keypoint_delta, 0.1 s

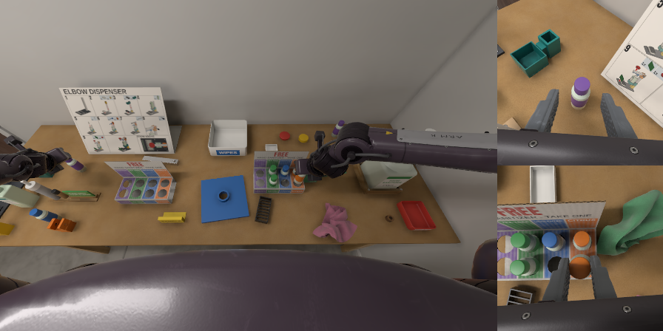R 203 565 343, -2 90 44, 100 -1 6, 24. L -745 584 399, -49 68 55, 74 -1 67, 50. Base. Head 0 57. Camera 721, 0 84 54, 100 0 0

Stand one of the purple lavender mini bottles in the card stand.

R502512499504501500495501500 L491517512501501500500501501 B500500500
